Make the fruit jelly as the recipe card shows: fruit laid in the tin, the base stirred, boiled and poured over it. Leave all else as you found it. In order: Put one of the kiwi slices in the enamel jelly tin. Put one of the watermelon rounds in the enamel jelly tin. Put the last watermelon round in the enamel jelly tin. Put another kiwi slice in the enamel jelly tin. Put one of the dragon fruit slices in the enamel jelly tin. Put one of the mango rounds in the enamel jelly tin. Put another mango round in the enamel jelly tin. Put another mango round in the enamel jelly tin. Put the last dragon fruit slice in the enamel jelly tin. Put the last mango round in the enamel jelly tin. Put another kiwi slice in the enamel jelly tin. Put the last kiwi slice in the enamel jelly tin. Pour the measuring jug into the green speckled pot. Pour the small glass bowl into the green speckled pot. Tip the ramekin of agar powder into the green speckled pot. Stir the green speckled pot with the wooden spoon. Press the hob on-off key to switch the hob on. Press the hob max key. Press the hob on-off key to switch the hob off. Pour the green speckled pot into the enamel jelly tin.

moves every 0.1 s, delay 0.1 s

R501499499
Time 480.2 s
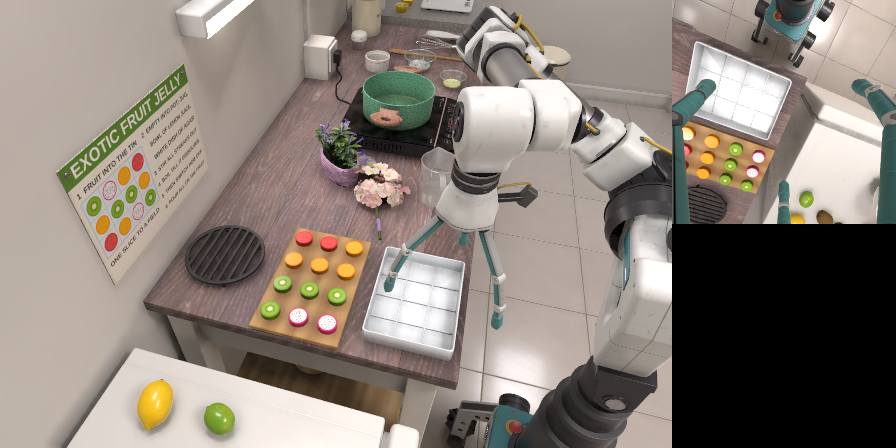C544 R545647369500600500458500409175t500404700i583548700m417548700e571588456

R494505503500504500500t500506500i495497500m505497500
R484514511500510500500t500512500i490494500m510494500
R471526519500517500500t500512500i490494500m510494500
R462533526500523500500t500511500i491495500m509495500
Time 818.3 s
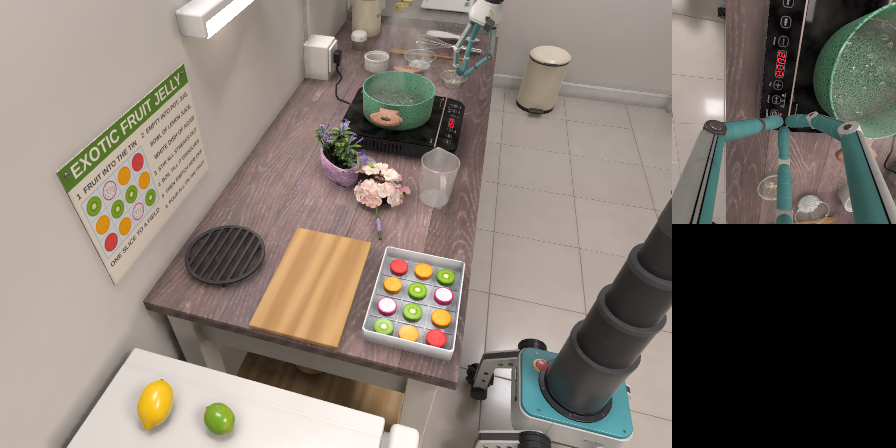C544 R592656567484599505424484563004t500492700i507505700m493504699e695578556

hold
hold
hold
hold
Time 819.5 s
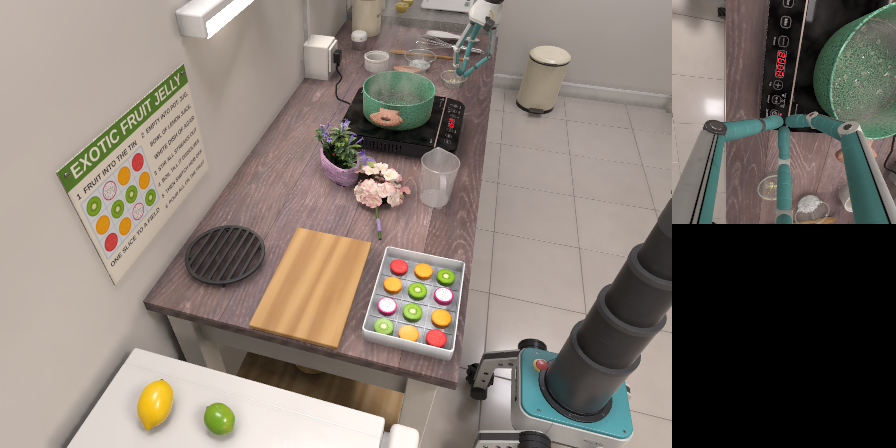C544 R592656567484599505424484563004t500492700i507505700m493504699e695578556

hold
hold
hold
hold
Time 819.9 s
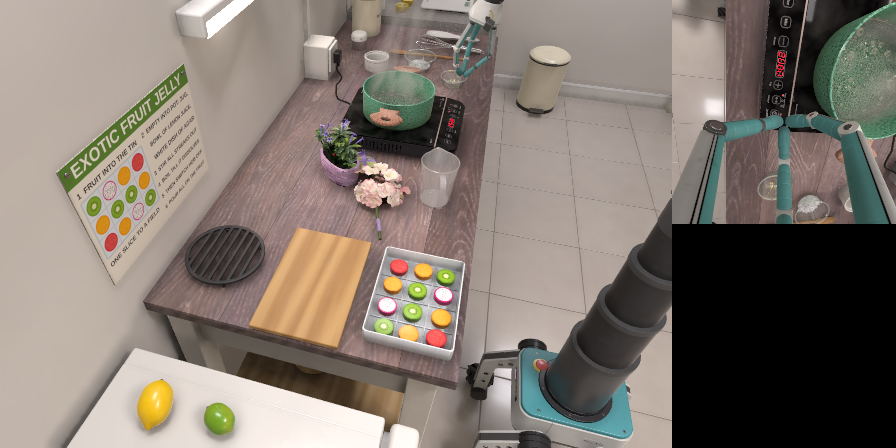C544 R592656567484599505424484563004t500492700i507505700m493504699e695578556

hold
hold
hold
hold
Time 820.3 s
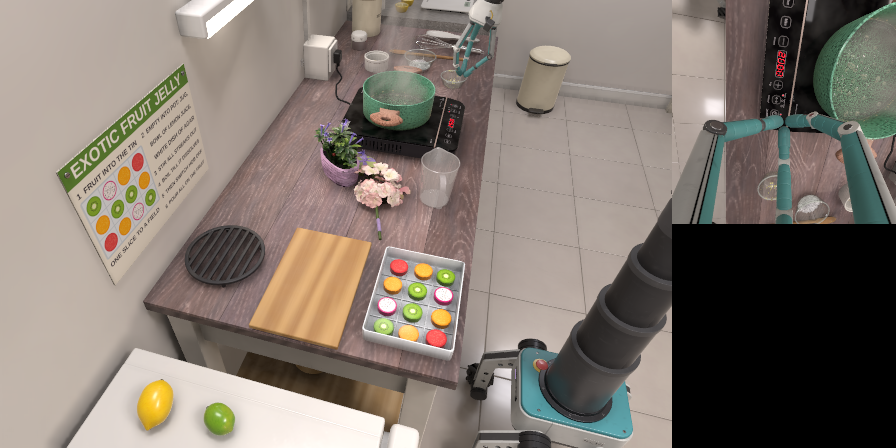C544 R592656567484599505424484563004t500492700i507505700m493504699e695578556

hold
hold
hold
hold
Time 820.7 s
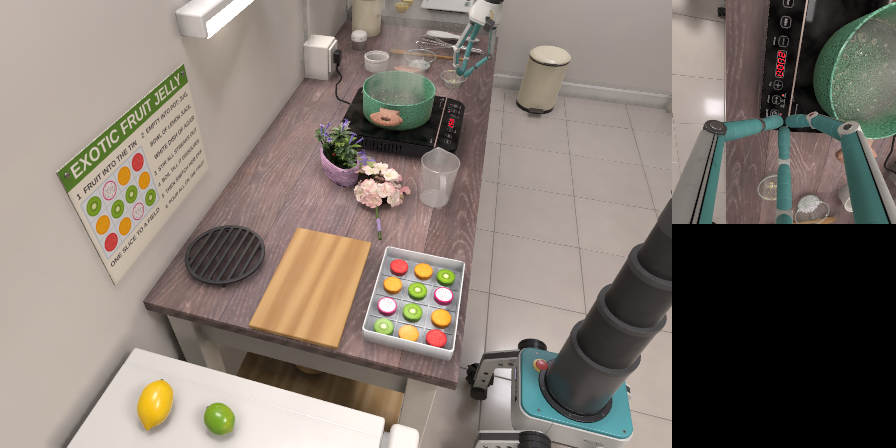C544 R592656567484599505424484563004t500492700i507505700m493504699e695578556

hold
hold
hold
hold
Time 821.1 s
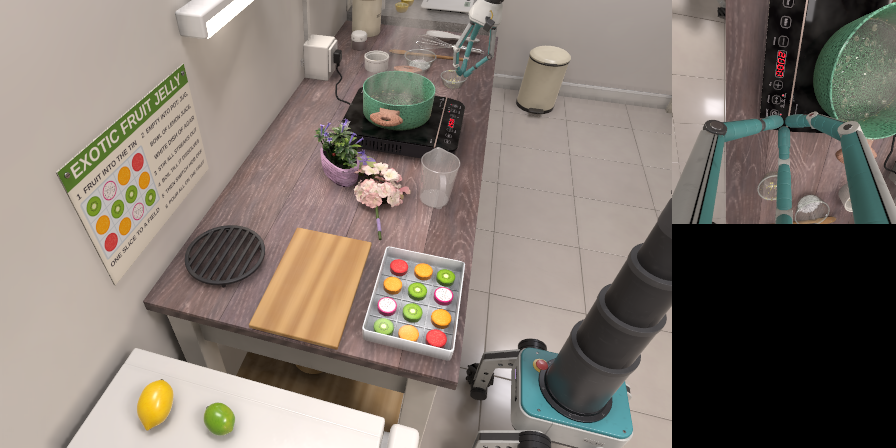C544 R592656567484599505424484563004t500492700i507505700m493504699e695578556

hold
hold
hold
hold
